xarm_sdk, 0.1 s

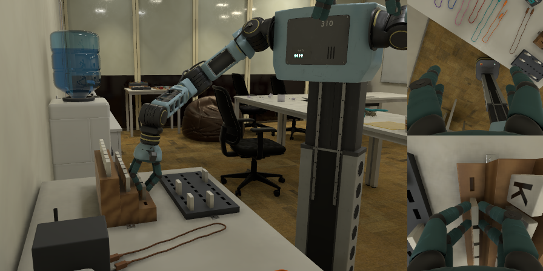R 515 -360 89, 14 -10 -99, 84 -52 17, 10, tips 19 -14 131, 19 12 131, -19 12 131, -19 -14 131. L 503 233 562, 0 0 -100, 0 -100 0, 112, tips 19 66 131, 19 -66 131, -19 -66 131, -19 66 131. Base. Camera 1219 461 468, -76 -62 -20, -64 77 1
right.set_servo_cartesian([515.4, -359.8, 88.6, 170.4, 0.8, 58.1])
right.set_gripper_position(75)
right.move_thumb(18.9, -13.8, 130.5)
right.move_index(18.6, 12.2, 130.7)
right.move_middle(-18.6, 12.3, 131.2)
right.move_ring(-18.6, -13.6, 131.4)
left.set_servo_cartesian([503.1, 232.8, 561.7, -180.0, 0.1, 0.0])
left.set_gripper_position(850)
left.move_thumb(18.6, 66.1, 131.0)
left.move_index(18.6, -66.1, 131.0)
left.move_middle(-18.6, -66.1, 131.0)
left.move_ring(-18.6, 66.1, 131.0)
base.move(0.0, 0.0, 0.0)

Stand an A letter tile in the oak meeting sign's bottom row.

right.set_servo_cartesian([514.1, -359.4, 104.0, 170.4, 0.7, 58.1])
right.set_gripper_position(126)
right.move_thumb(18.9, -16.4, 130.4)
right.move_index(18.6, 14.8, 130.5)
right.move_middle(-18.6, 14.9, 131.1)
right.move_ring(-18.6, -17.0, 131.3)
left.set_servo_cartesian([503.0, 232.6, 561.8, -180.0, 0.2, 0.0])
base.move(0.1, 0.0, 0.0)
